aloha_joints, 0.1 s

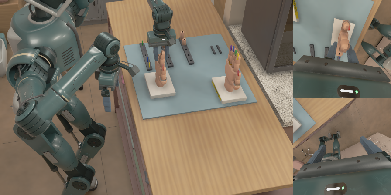R joints 129 64 -92 109 -61 114 -128, 353 -298 1219, 0 0 -100, 0 -100 0, 110. L joints 113 29 -107 96 110 -82 -8, 466 107 1065, 0 -1 -100, -94 -35 0, 32. Torso joints 423. Base. Camera 619 -1283 2215, -11 70 -70, 99 15 0
[1.979, 0.511, -1.874, 1.670, 1.917, -1.438, -0.132, 0.29, 2.254, 1.114, -1.612, 1.911, -1.072, 1.993, -2.242, 1.00, 0.423, 0.000, 0.000, 0.000]

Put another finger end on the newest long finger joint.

[1.987, 0.512, -1.867, 1.667, 1.925, -1.450, -0.135, 0.29, 2.254, 1.114, -1.612, 1.911, -1.072, 1.993, -2.242, 1.00, 0.423, 0.000, 0.000, 0.000]
